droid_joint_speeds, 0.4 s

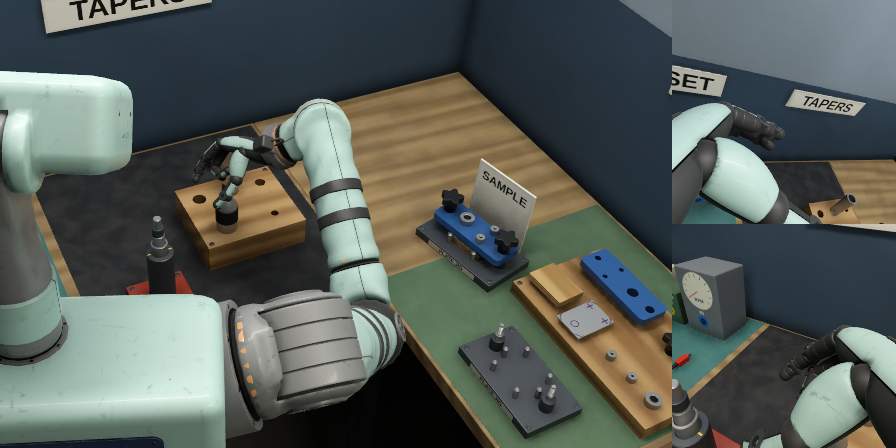R joints 37 26 0 92 104 -107 45, 509 -148 1035, -31 57 -76, 88 47 0, 35, tips 13 7 105, 13 72 106, 5 37 62. L joints 61 86 -23 130 -116 65 -75, 438 157 1308, 24 -89 -40, -91 -35 23, 81, tips 13 10 103, 18 -89 104, 3 -89 105. Torso joints 313. Camera -492 -159 1900, 72 -13 -68, -11 -99 8

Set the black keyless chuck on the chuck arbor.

[-0.33, -0.08, 0.17, 0.42, -0.94, 0.41, 0.53, 0.57, 0.000, 0.000, 0.000, 0.000, 0.000, 0.000, 0.000, 0.000, 0.000, -0.01, 0.00, 0.00, 0.00, 0.00, -0.01, 0.00, 0.00, 0.000, 0.000, 0.000, 0.000, 0.000, 0.000, 0.000, 0.000, 0.000, 0.002]
